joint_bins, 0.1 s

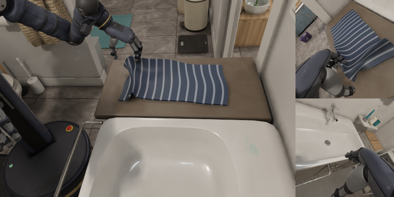R joints 110 1 -94 82 -106 83 -98, 553 100 1092, 0 0 -100, 100 0 0, 96, tips 15 -12 123, 21 106 124, 4 106 125, -13 107 122, -28 104 102. L joints -7 37 37 128 26 -107 32, 354 502 912, -6 -5 -100, -71 -70 8, 64, tips 15 -7 124, 21 -87 126, 4 -85 125, -13 -86 122, -28 -89 109. Torso joints 664. Camera 980 195 1434, -58 34 -74, 61 78 -12

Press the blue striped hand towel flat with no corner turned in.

128 128 128 128 128 128 128 255 128 128 128 128 128 128 128 128 128 128 128 128 128 128 128 128 128 127 122 127 134 126 170 128 128 128 128 128 128 128 128 128 128 128 128 128 128 128 128
